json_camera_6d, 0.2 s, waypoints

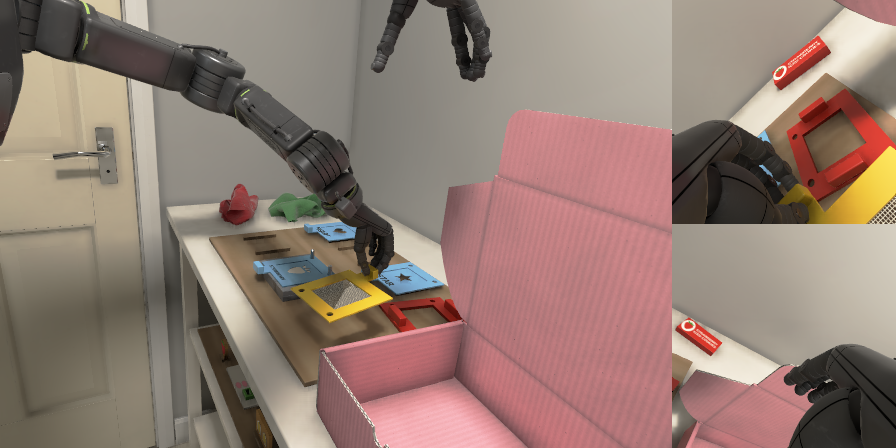R 94 -167 476, -7 94 32, 99 1 17, 81, tips 13 -10 103, 18 89 104, 3 90 105, -11 90 102, -24 88 86. L 55 72 737, -6 94 33, -89 10 -45, 6, tips 15 -33 104, 19 -52 103, 2 -51 104, -11 -62 102, -23 -64 92. Base. Camera 1262, 7 -94 -33
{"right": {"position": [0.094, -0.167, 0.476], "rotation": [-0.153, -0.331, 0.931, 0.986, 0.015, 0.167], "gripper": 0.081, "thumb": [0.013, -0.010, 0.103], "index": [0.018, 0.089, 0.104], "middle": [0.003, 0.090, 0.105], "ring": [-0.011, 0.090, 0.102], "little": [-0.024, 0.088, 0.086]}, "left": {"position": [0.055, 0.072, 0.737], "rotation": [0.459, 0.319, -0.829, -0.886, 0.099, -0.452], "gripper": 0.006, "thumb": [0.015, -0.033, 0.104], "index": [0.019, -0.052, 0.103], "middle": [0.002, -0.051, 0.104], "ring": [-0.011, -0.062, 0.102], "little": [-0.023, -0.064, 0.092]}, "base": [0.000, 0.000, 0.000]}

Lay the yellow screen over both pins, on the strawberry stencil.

{"right": {"position": [0.094, -0.167, 0.476], "rotation": [-0.153, -0.330, 0.932, 0.986, 0.015, 0.167], "gripper": 0.081, "thumb": [0.013, -0.010, 0.103], "index": [0.018, 0.089, 0.104], "middle": [0.003, 0.090, 0.105], "ring": [-0.011, 0.090, 0.102], "little": [-0.024, 0.088, 0.086]}, "left": {"position": [0.056, 0.061, 0.732], "rotation": [0.458, 0.319, -0.830, -0.887, 0.097, -0.452], "gripper": 0.000, "thumb": [0.016, -0.051, 0.097], "index": [0.018, -0.043, 0.100], "middle": [0.003, -0.044, 0.101], "ring": [-0.011, -0.063, 0.102], "little": [-0.023, -0.064, 0.092]}, "base": [0.000, 0.000, 0.000]}
